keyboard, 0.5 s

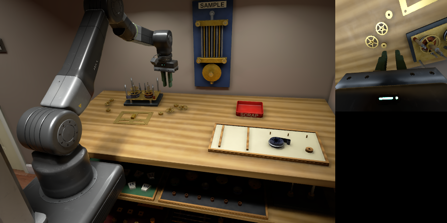R -38 465 1153, 1 100 0, -88 0 48, 20. Base. Camera 592, -4 47 88, 100 8 0

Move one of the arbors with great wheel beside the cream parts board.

> a87 r23 w53 q6
